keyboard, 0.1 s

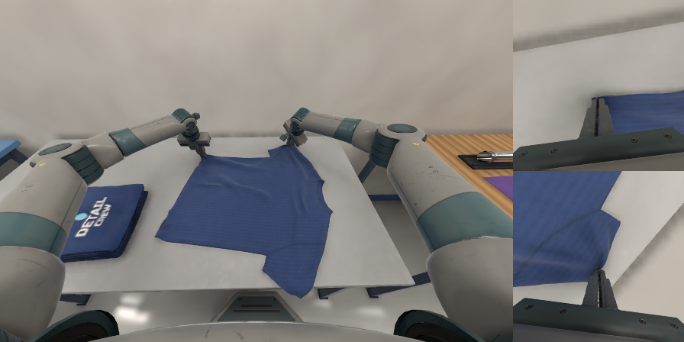R 182 605 742, 0 88 48, -50 -42 76, 4. L -271 601 643, 0 96 29, 100 0 0, 4. Base. Head 0 48. Camera 1434, 0 75 67, 100 0 0

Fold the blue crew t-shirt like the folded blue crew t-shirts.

R> r1
